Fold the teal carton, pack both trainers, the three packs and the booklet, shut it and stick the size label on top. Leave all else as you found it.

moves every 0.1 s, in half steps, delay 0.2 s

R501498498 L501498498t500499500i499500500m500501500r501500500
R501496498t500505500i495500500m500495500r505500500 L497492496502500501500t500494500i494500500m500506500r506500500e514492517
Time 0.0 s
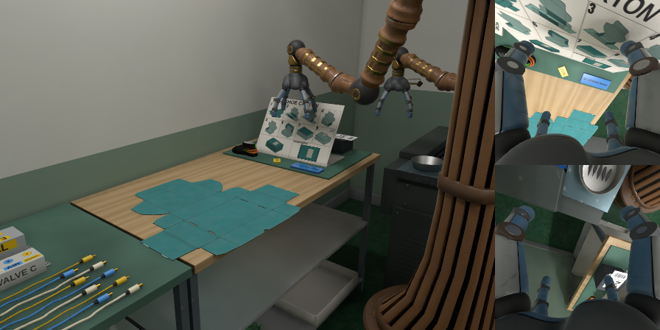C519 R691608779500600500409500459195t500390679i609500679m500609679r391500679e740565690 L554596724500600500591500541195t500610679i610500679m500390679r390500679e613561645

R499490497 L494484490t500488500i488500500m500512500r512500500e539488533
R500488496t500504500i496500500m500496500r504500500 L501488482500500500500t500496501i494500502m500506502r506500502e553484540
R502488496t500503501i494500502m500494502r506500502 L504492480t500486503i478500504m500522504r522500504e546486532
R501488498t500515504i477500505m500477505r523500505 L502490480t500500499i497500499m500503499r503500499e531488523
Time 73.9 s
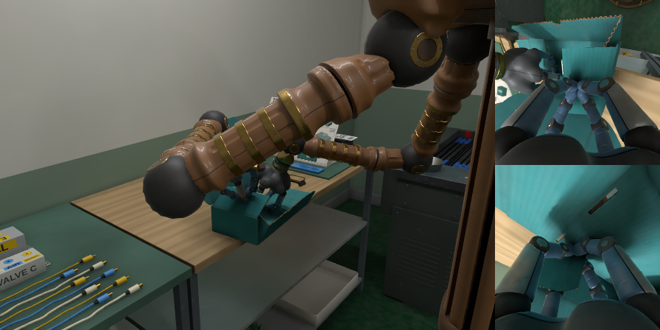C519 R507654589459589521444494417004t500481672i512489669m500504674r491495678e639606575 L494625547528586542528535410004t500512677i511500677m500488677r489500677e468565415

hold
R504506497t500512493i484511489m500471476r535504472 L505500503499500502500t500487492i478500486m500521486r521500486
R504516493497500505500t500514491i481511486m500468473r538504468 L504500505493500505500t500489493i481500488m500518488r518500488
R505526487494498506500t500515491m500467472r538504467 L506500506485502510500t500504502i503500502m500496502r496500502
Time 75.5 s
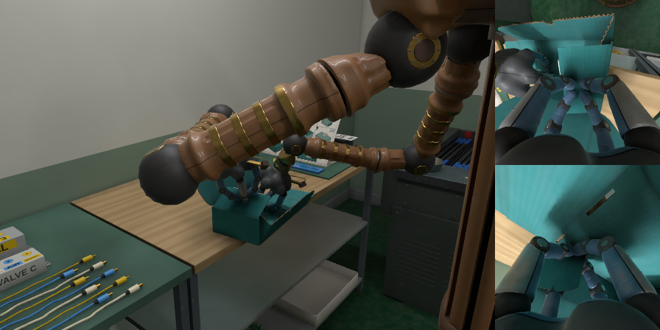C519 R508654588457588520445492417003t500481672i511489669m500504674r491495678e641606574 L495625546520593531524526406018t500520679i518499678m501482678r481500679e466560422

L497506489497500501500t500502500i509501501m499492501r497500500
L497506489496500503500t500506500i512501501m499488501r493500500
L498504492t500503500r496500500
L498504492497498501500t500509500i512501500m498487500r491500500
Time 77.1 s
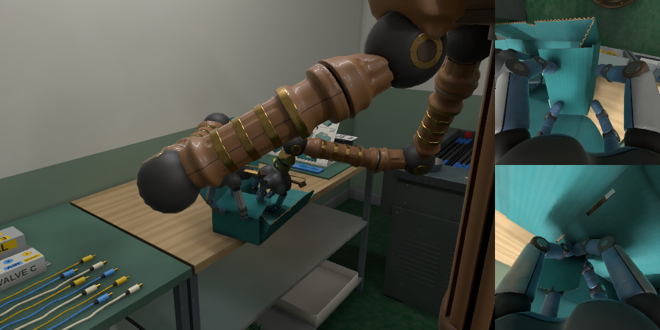C519 R508654588457588520445492417003t500481672i511489669m500504674r491495678e641607574 L492631540519593531526526407110t500561679i568500677m499431677r441500679e467562416

L504512497514500492500t500496500i497500502m501502502r503500500
L509508491513500493500i488500502m501510501
L519504485510500494500i486500502m501513501
L541502475508500498500i487501501m500512501
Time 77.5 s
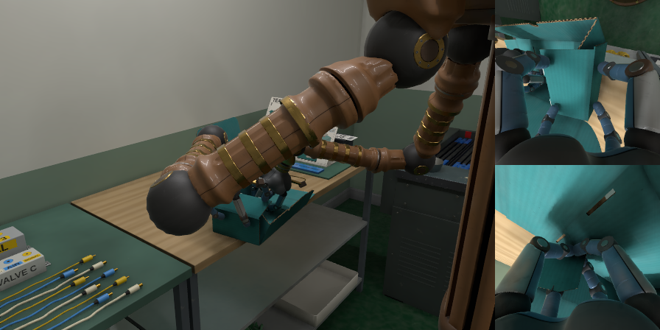C519 R508654588457588520445492417003t500481672i511489669m500504674r491495678e641607574 L493634541525588541528535410121t500564679i579500678m499423678r436500679e472568409

L560502464505500503500i490502500m500505500e525518454
L568502459504498505500m500504500e526516453
L567502461506498506500t500496499i495501499m500506499r506500499
L557504467508498511500t500489498i487500498m500516497r516500497
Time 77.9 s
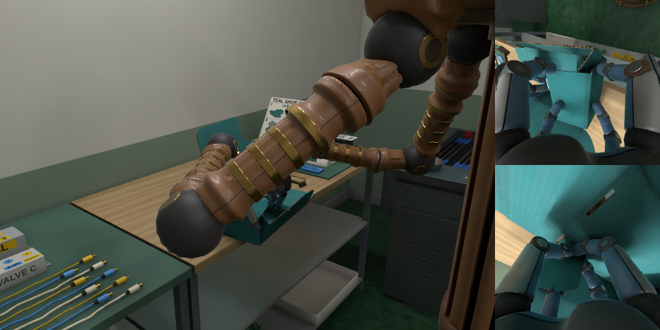C519 R508654588457588520445492417003t500481672i511489669m500504674r491495678e641606574 L503634535525585547529540413108t500562679i564499679m500434679r438500679e477573399

L543510475508498518500t500501500i499500500m500503500r499500500
L530516487511498526500i503500501
L518520496511498533500m501496502r493499501
L512522499512498536500m502498502
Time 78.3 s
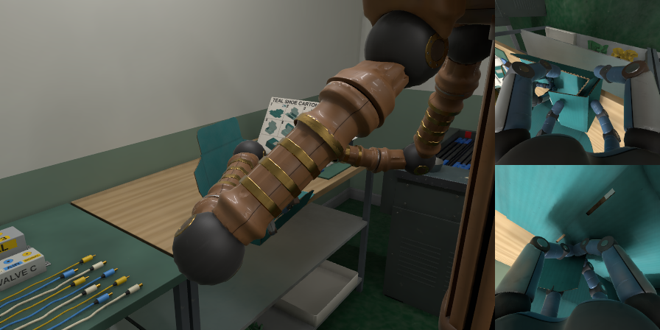C519 R508654588457588520445492417003t500481672i511489669m500504674r491495678e641606574 L513635528514583554526550417097t500558678i557500678m499441678r443500678e485578389

L511522501511498533500m503499501r499500500
L502516505506500522500m504501501
L489512512501500512500m505503500
L472510521497502505500m505504500
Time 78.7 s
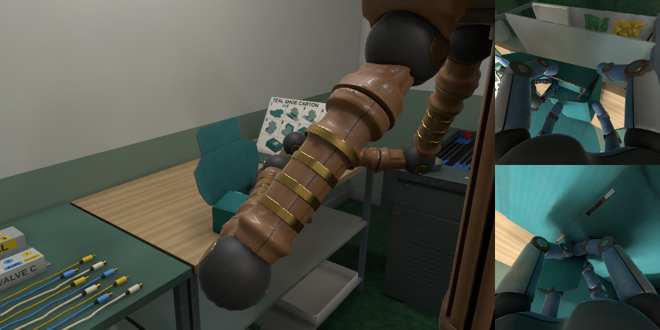C519 R508654588457588520445492417003t500481672i511489669m500504674r491495678e641606574 L515638528493577563513563424108t500562679i562500679m497435679r438500679e495585383

L461508526
L458508527
L463506523495500502500m498503500
L480502512m497502500
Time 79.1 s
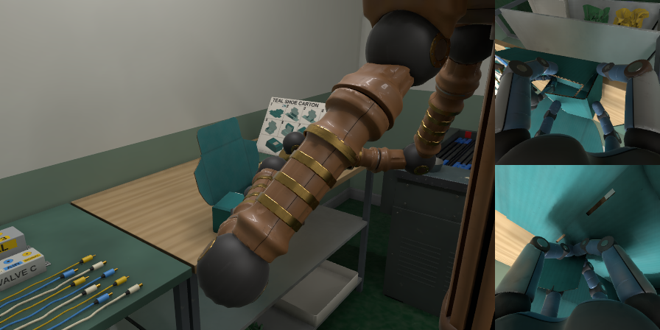C519 R508654588457588520445492417003t500481672i511489669m500504674r491495678e641606574 L508639532491576564510564424105t500562679i563500679m504437679r438500679e494585385

Lt500499500i498500500m497502500
L499500502497500501500m497502500
L498502504491498500500
L498504508478492499500t500498500i497499500m498502500
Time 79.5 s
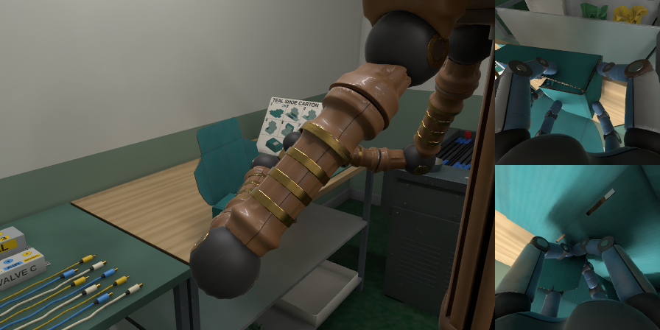C519 R508654588457588520445492417003t500481672i511489669m500504674r491495678e641606574 L505639534491578562510563423105t500563679i563500679m502438679r438500679e491584388

L501504512465488497500t500499500m498502500
L502502513460488499500i497499500
L501502512459488500500i497499500m499501500
L501504510459488500500m499500500
